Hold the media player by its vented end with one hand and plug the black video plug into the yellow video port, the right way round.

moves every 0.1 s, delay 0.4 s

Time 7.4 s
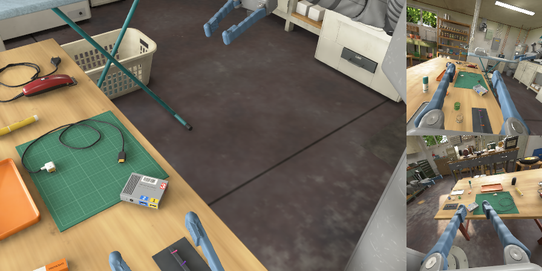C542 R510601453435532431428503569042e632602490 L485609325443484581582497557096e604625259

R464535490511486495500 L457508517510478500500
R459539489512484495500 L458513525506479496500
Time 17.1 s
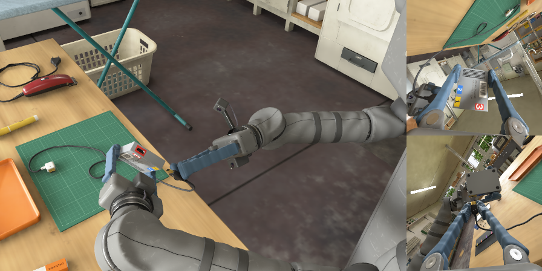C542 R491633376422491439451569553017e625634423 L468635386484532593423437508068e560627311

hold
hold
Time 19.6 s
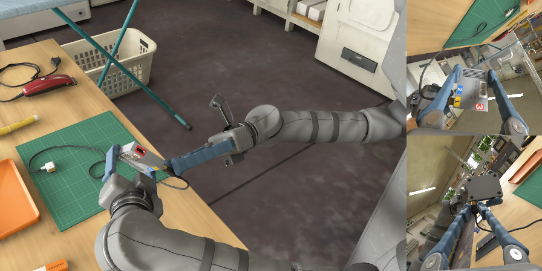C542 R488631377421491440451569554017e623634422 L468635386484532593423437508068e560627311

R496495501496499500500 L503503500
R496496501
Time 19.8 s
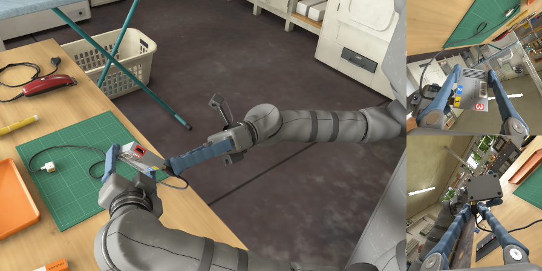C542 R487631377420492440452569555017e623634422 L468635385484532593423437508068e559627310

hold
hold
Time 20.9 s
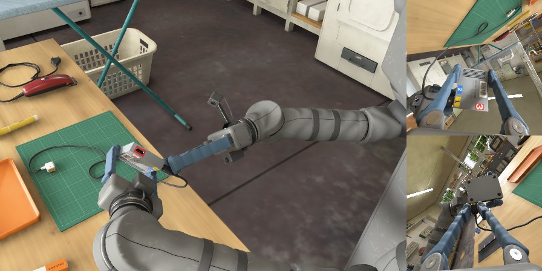C542 R487630376420494441456572553017e623634422 L468636385485533593421439509068e560627310

R492493502497501501500
R492493502498502501500
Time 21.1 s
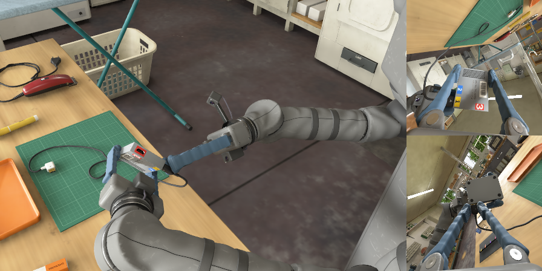C542 R487629376419495441457573553017e623634422 L469636385485533593421440509069e560627310

R492493501
hold
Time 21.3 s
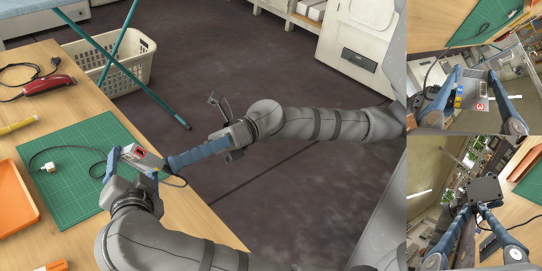C542 R487629376419496441457573553017e623634421 L469636385485533593421440509069e560627310

hold
hold
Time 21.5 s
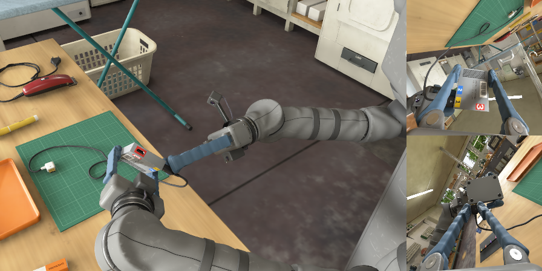C542 R487629376420495441457574552017e623634422 L469636385485533593421440509069e560627310

R493495501500501502500 L504505500
R494496501501501503500 L501502500
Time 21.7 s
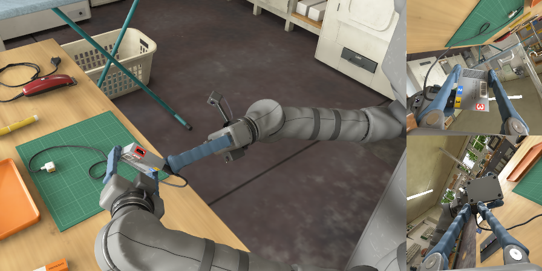C542 R487629376419495441457574553017e623634421 L469636385485533593421440509069e560627310

R495498501501500505500 L499500501
R497500501502500506500 L497499501
R500503501502499505500
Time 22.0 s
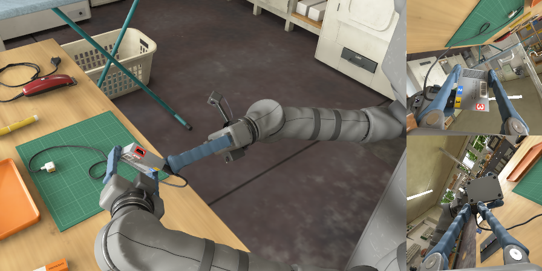C542 R487629376419495441457574553017e623634421 L469636385485533593421440509069e560627310

R503504501502499504500 L499500500
R504504500
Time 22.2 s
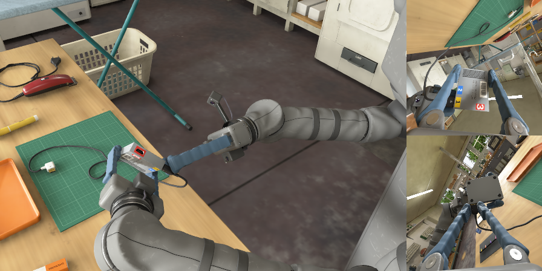C542 R487629376419494441456572553017e622634422 L468636385485533593421439509069e559627310

hold
hold
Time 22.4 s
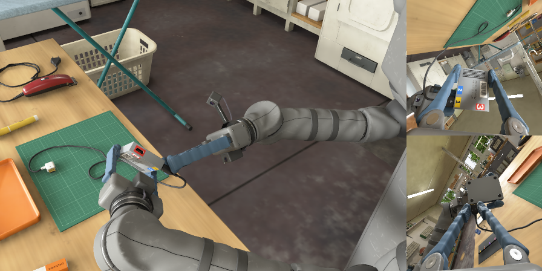C542 R486630377420492441454570554017e622635422 L468635385484533593422438509069e559627310

hold
hold
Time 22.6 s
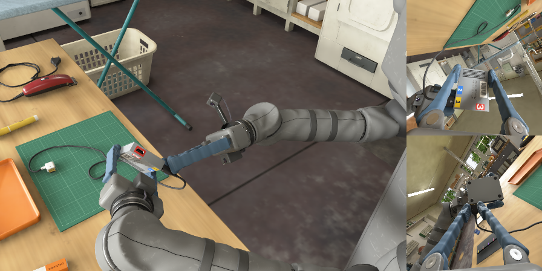C542 R487630377420491440452569554017e622635423 L468636385484532593423437508069e560627310

R502502500500499500517
hold
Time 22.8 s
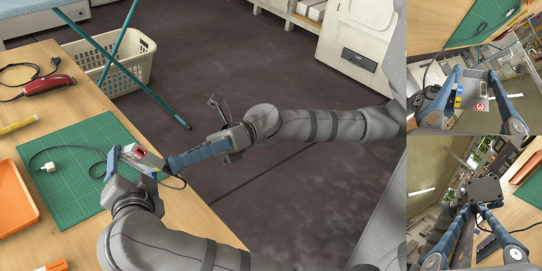C542 R487630377420491440452569554017e622635423 L468636385483532593423436508069e560627310

hold
hold
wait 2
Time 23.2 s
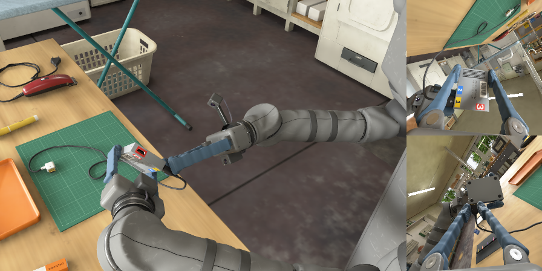C542 R487630376420491440452569554018e622635423 L468636385483532593423436508069e560627310

hold
hold
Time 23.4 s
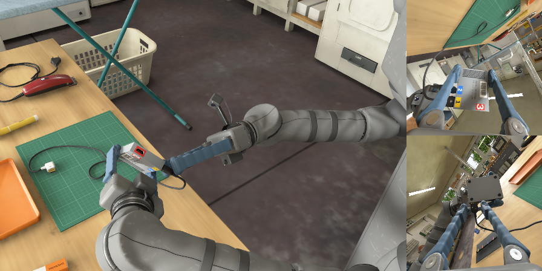C542 R487631376421491440451569554034e622635423 L468636385484532593423437508069e560627310

R508500506500501500500 L500501500498500502500
R516500513 L501502500495501505500
R526500523 L500503500491502508500
R531498529 L500503500487502511500
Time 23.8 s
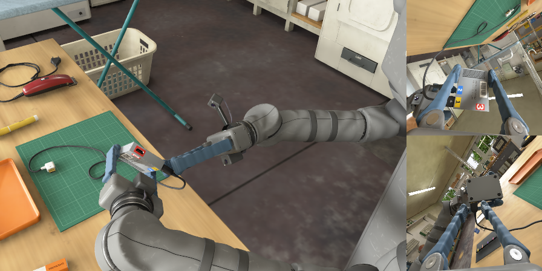C542 R487631377421491440451569554034e622635423 L468636385484532593423437508069e560627310

R532496534 L498504500484503514500
R532492536 L498504500482503516500
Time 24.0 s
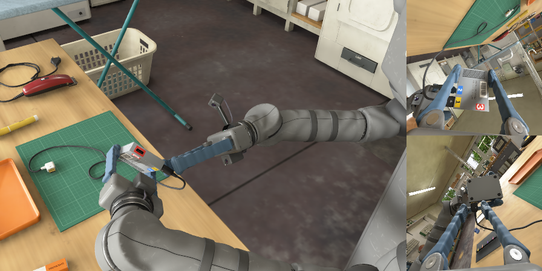C542 R489631378420491440452569554034e624634424 L468636385483534593424436510069e560627310

R529489537 L497505500481503516500
R527487537 L497506500481503516500e499499503
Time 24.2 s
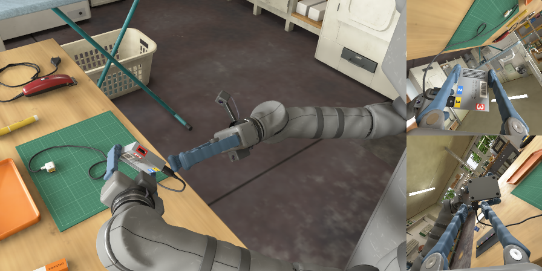C542 R494631382420491440452569554034e629633426 L468636385483538591428433514069e560627310

R523485535 L496506500481503516500
R520485533 L496506500481504516500
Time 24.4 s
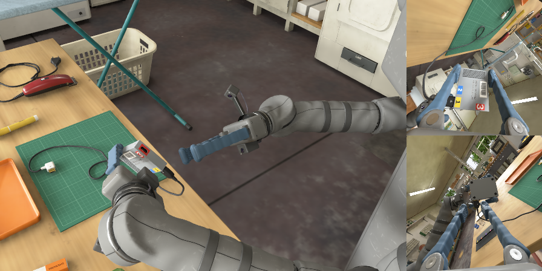C542 R499630388420492440452569554034e634631429 L468637385480545587434428522069e559627309

R516485529 L495507500481504516500
R513486525 L495507500480504517500
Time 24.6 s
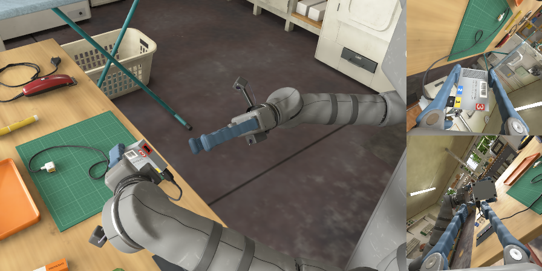C542 R504628394420492440452569554034e639628433 L467638385477552582441425531069e559627309

R510487521 L495508501481503517500
R509489519 L495508501481503517500
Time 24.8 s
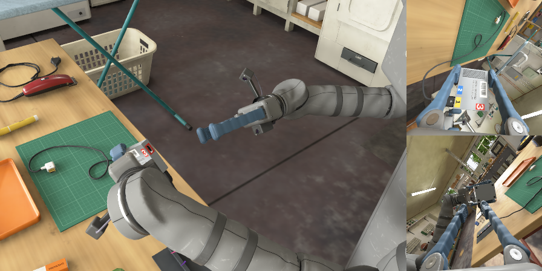C542 R507625399420492440452569554034e642626436 L467639385474558577448424540069e559627310

R508491516 L494509501481503516500e502501505
R507493513 L494509501481503516500e502501505
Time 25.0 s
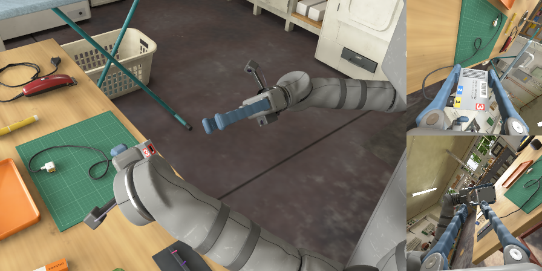C542 R509623403420492440452569554034e645625439 L466640385470564571456425549069e558626310

R505494510 L494509501481503516500e502501505
R503496507 L494509501481503516500e502501503
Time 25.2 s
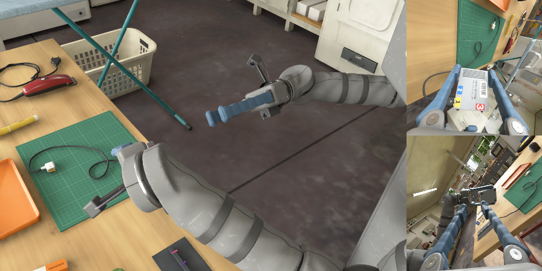C542 R511621407420491440452569554034e646623440 L465642386465568565465426558069e559626310

R502498504 L493510501481503516500
L493511502481504517500
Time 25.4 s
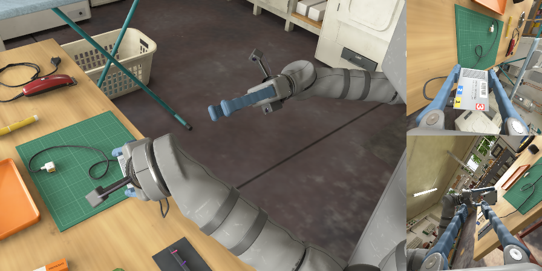C542 R512620409420491440452569554034e647622442 L464643386460571558472430566069e559626311

L493511502481504517500
L494512502481504517500
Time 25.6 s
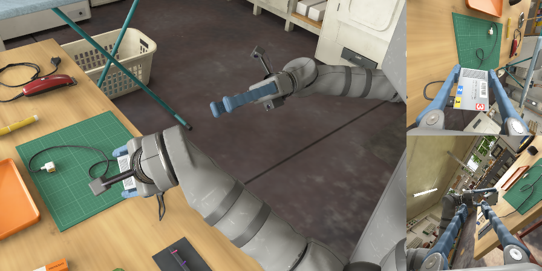C542 R513619410420491440452569554034e648622442 L463645386455573551479435573069e559627311

L494511502481503516500
L494512502481503516500
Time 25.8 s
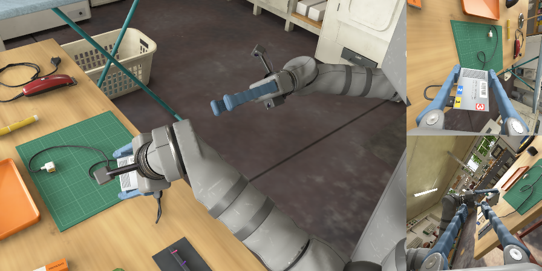C542 R513619411420491440452569554034e648622442 L462647386449573545486442580069e559627311

L494513502481503516500
L495514502481504517500
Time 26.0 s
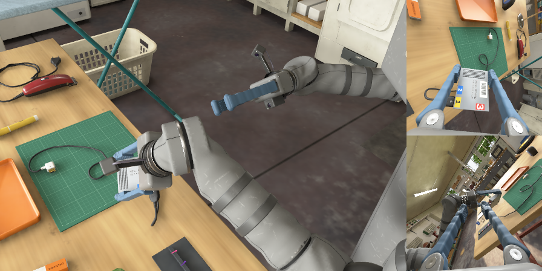C542 R513619411420491440452569554034e648622442 L461648387443573538494450586069e559627311

L495514502481504517500
L496514503481504517500
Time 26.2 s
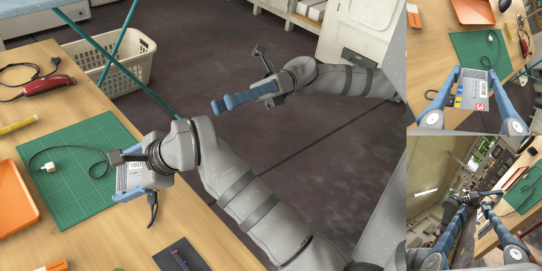C542 R513619411420491440452569554034e648622442 L460650387437571532499459591069e559627311

L496515503482503515500
L496517504484503514500
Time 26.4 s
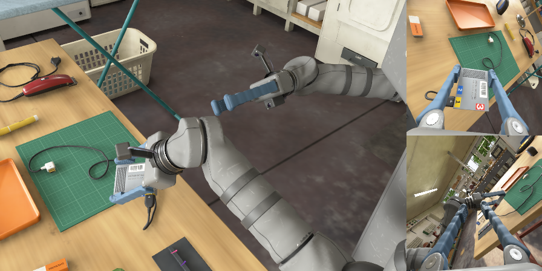C542 R513619411420491440452569554034e648622442 L459653387431568526504469595068e559627311

L497520505488502511500
L498522505491502507500
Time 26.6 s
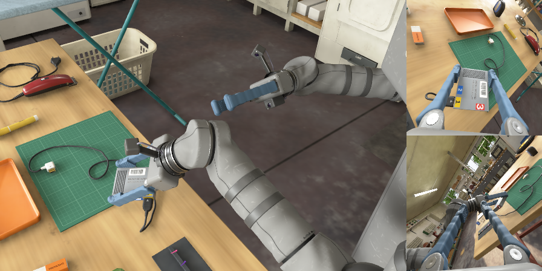C542 R513619411420491440452569554034e648622442 L458655388425564520509479597068e559627311

L499519505495501504500
L500514504
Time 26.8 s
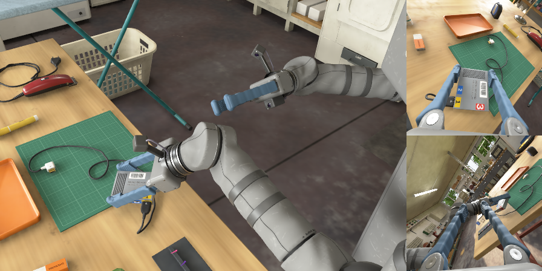C542 R513619411420491440452569554034e648622442 L457658388421559515511490599068e559627312

hold
hold
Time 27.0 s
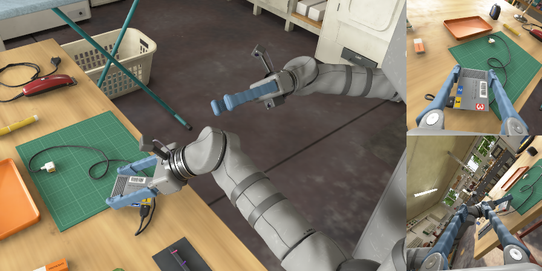C542 R513619411420491440452569554034e648622442 L457661389418555513513496599068e559626313

hold
hold
